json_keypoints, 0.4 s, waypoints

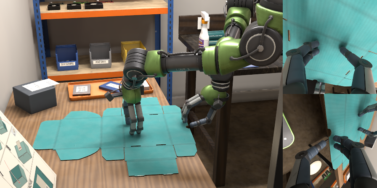R 273 -28 13, 67 0 -74, 74 0 67, 18, tips 0 -18 145, 12 17 147, -12 17 147. L 467 -3 19, 0 1 -100, 27 -96 -1, 53, tips 0 35 145, 12 -35 147, -12 -35 147. Base. Camera 513 1135 596, -6 -92 -38, -100 8 -2
{"right": {"points": [192.2, -27.1, 101.4, 258.9, -27.7, -0.1, 287.0, -27.6, 25.4], "thumb": [0.0, -18.1, 145.3], "index": [11.5, 16.9, 146.8], "middle": [-11.5, 16.9, 146.8]}, "left": {"points": [466.7, -4.1, 139.4, 476.4, -38.4, 19.1, 456.8, 32.3, 19.7], "thumb": [0.0, 35.3, 145.1], "index": [11.5, -35.1, 146.6], "middle": [-11.5, -35.1, 146.6]}, "base": [0.0, 0.0, 0.000]}

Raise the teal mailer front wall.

{"right": {"points": [196.9, -27.9, 99.6, 263.2, -28.5, -2.2, 291.6, -28.5, 23.5], "thumb": [0.0, -17.5, 145.3], "index": [11.5, 17.0, 146.4], "middle": [-11.5, 17.0, 146.4]}, "left": {"points": [465.9, -3.8, 128.2, 475.4, -38.9, 7.5, 454.8, 35.1, 8.8], "thumb": [0.0, 38.3, 146.1], "index": [11.5, -35.5, 147.3], "middle": [-11.5, -35.5, 147.3]}, "base": [0.1, 0.0, 0.000]}
